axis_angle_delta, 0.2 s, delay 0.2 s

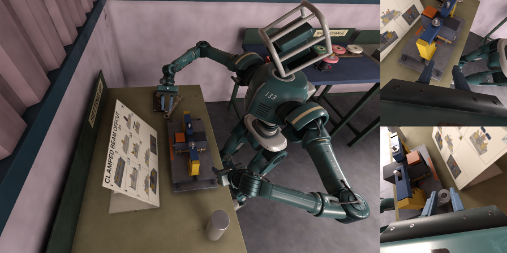R 503 -239 162, 31 64 -70, 90 -44 0, 31. L 409 206 185, -1 -72 -70, -100 1 0, 44. Base. Camera 712 516 896, -29 -60 -75, -92 38 5

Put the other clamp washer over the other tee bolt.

right position: -2.8 8.6 3.4; rotation: 0.03 -0.05 1.00 6.9; gripper: 0.0
left position: 0.0 0.0 0.0
base: 0.0 0.0 0.0
